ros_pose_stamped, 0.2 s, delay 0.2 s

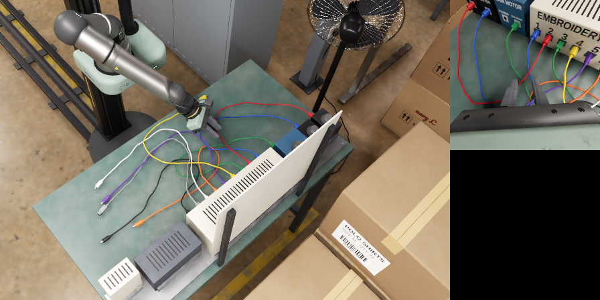R 595 49 1005, 54 39 -74, 59 -81 1, 27. Camera 1180 -584 2336, -33 39 -86, 68 73 7
pose: {position: {x: 0.5946, y: 0.0487, z: 1.0055}, orientation: {x: -0.888, y: -0.291, z: -0.340, w: 0.109}}
gripper: {position: 0.0266}

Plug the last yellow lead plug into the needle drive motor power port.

pose: {position: {x: 0.4933, y: 0.0916, z: 1.0038}, orientation: {x: -0.806, y: -0.472, z: -0.309, w: 0.181}}
